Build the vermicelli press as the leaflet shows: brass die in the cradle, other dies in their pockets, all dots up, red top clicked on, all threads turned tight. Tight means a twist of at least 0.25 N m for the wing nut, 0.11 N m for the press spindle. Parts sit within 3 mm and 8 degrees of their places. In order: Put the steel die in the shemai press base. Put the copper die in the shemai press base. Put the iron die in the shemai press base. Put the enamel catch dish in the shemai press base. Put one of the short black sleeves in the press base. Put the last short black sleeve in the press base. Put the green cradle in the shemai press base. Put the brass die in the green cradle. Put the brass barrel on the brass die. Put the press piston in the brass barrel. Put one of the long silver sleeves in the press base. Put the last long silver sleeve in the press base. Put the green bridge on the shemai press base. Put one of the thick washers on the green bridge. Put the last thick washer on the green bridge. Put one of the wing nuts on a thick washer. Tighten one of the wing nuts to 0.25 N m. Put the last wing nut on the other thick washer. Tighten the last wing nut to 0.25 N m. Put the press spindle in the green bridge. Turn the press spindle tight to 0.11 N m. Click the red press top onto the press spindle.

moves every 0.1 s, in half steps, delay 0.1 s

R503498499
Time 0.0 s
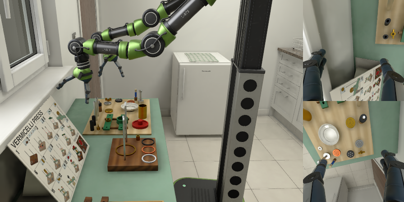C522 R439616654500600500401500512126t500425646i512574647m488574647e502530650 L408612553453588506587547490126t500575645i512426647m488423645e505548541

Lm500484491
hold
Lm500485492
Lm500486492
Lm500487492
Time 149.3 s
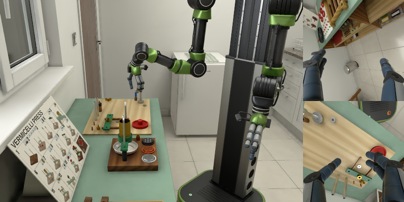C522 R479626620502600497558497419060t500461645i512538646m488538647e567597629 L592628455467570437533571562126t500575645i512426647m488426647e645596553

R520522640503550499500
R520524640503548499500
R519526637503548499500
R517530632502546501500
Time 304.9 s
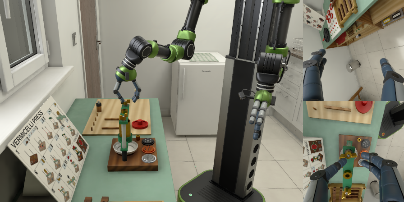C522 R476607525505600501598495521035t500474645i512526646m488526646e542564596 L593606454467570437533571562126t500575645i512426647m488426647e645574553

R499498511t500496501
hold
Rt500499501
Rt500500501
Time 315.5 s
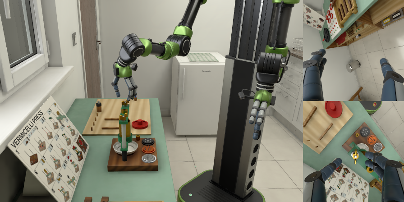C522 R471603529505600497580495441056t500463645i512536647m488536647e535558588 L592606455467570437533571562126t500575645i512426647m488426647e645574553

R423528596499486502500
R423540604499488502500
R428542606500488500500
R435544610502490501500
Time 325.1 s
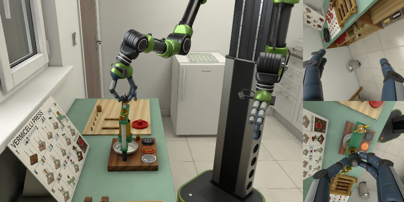C522 R474598507506600503590493544023t500480645i512521647m488519647e535556583 L592606455467570437533571562126t500575645i512426647m488426647e645574553

hold
hold
R500498504
hold
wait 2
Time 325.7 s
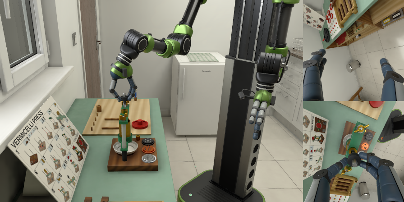C522 R474598507506600503590493544023t500480645i512521647m488519646e535556584 L592606455467570437533571562126t500575645i512426647m488426647e645574553

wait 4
R502506501501500503500
R502512501502500504500
R502516501504500505500
R501516503
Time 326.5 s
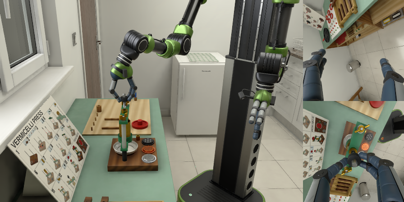C522 R473599507505600503590494544023t500480645i512521647m488519646e536556583 L592606455467570437533571562126t500575645i512426647m488426647e645574553

R501512503
R501510503
R501506503
hold
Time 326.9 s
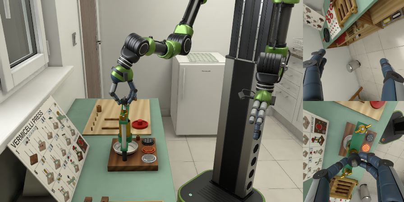C522 R473602507504600505590495544023t500480645i512521647m488519646e536556583 L592606455467570437533571562126t500575645i512426647m488426647e645574553

hold
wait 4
R501504503
R501508503
R501514503498500499500
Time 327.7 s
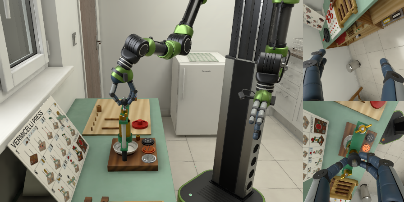C522 R473603507504600505590495544023t500480645i512521647m488519646e536556583 L592606455467570437533571562126t500575645i512426647m488426647e645574553

R502514501
R502514501
R499512502497504501500
R501508503499528502500
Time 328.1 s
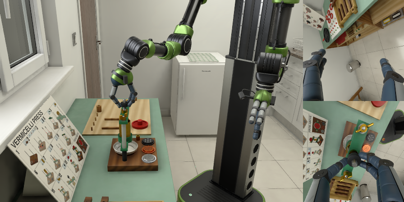C522 R473605507504600504590495544023t500480645i512521647m488519646e536556584 L592606455467570437533571562126t500575645i512426647m488426647e645574553

R500504504500556500500
R498500503500578500500
R498500503500586500500
R498498503499588502500
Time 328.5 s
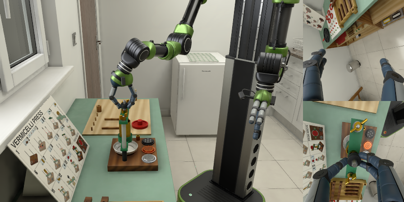C522 R473606507505600502598495520023t500480645i512521647m488518646e536555581 L593606455467570437533571562126t500575645i512426647m488426647e645574553

R500498504499588502500
R500500504500588500500
R500498504502584501500
R500498504502560501500
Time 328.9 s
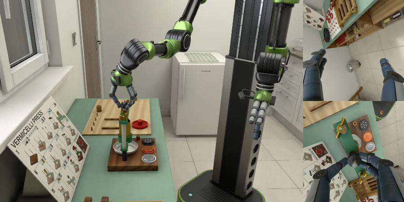C522 R473607508505600499595495468023t500480645i512520647m488518646e534549576 L592606455467570437533571562126t500575645i512426647m488426647e645574553

hold
R501498503500512500500
hold
hold
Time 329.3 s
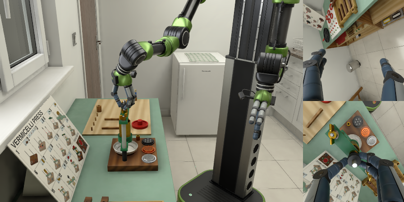C522 R473607508505600499583495445023t500480645i512520647m488518646e532546572 L593606455467570437533571562126t500575645i512426647m488426647e645574554

hold
Rt500506498i500494498m500495498
Rt500499500i500499500m500499500
R501496503t500499500i500501500m500501500
Rt500498500i500503500m500503500
Rt500497500i500504500m500504500
R501498503500496500500t500492500i500508500m500509500
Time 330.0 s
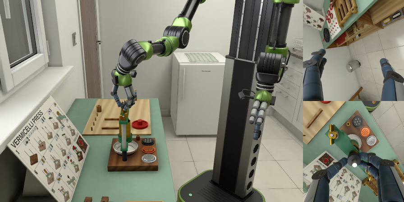C522 R473606508505600498583495444028t500477645i512523647m488521646e531545572 L593606455467570437533571562126t500575645i512426647m488426647e645574554

R501498503500478500500t500486500i500513500m500514500
R502500504499456502500i500510500
R503500502499434502500
R504498505498422503500
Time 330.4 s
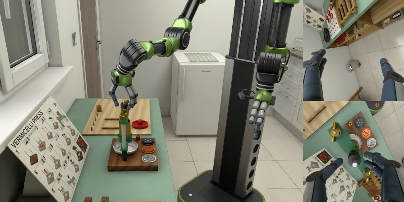C522 R473606508505600499591495458053t500464645i512534647m488534646e532547573 L592606455467570437533571562126t500575645i512426647m488426647e645574554

R502496504498420503500
R502496504498428503500m500501500
R501498503499452502500
hold
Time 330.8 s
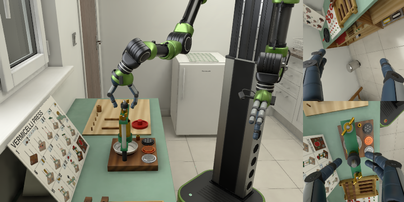C522 R473606508503600500600497501055t500463645i512535647m488535646e536554580 L593606455467570437533571562126t500575645i512426647m488426647e645574554

hold
hold
hold
hold
hold
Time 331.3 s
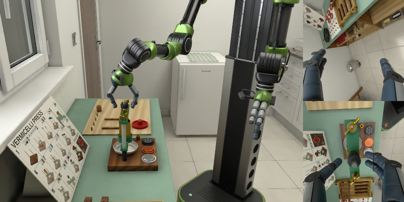C522 R473606508503600501600497507055t500463645i512535647m488536646e536555581 L592606455467570437533571562126t500575645i512426647m488426647e645574553

hold
R518494505
R531490506
R536492506
R530494508
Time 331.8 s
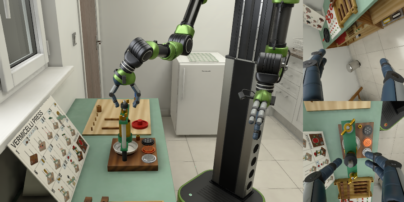C522 R476605508503600500600497507055t500463645i512535647m488536646e538556582 L592606455467570437533571562126t500575645i512426647m488426647e645574553

R519498515
R514500524t500503500
R518500529t500506500
R523500529t500507500
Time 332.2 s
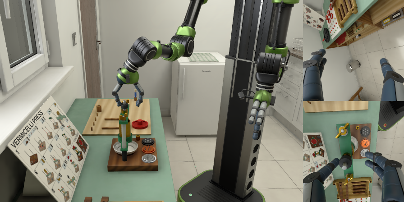C522 R479605510503600500600497507061t500458646i512535647m488536646e540558584 L592606455467570437533571562126t500575645i512426647m488426647e645574554

R529500521t500509500
R533500512t500510499
R533500498t500509499
R530500487t500508499
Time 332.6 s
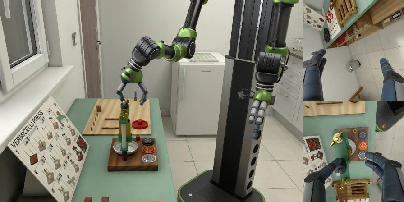C522 R483605514503600500600497507056t500462646i512535647m488536646e543561588 L592605455467570437533571562126t500575645i512426647m488426647e645574554

R526500478
R519500470t500502500
R510500466t500499500
R501500466t500496501
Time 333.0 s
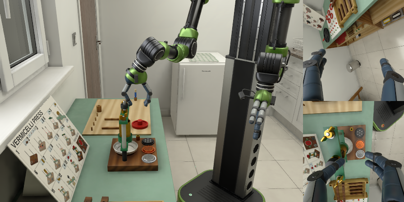C522 R487605510503600501600497507048t500470645i512535647m488536646e544561587 L593606455467570437533571562126t500575645i512426647m488426647e645574553

R492500470t500494501
R483500477t500492501
R475500483t500491501
R470500492t500490501
